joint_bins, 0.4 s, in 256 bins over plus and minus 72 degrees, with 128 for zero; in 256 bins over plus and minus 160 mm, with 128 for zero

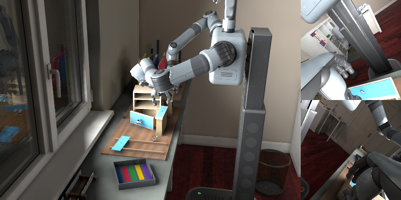R joints 57 98 -79 135 142 -43 -87, 331 -168 216, -5 25 -97, -17 95 26, 25, tips 17 26 124, 25 67 125, 6 67 125, -13 40 66. L joints 59 38 -67 101 114 -90 -91, 386 14 184, -12 -3 -99, 94 32 -13, 55, tips 16 -11 124, 27 -83 125, 6 -83 124, -13 -40 67. Torso joints 720. Base. Camera 99 1905 967, 17 -91 -37, -98 -18 1

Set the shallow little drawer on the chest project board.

128 128 128 128 128 128 128 66 128 128 128 128 128 128 128 128 128 128 128 128 134 120 117 130 115 121 111 145 128 128 128 128 128 128 128 128 128 128 128 128 128 128 128 128
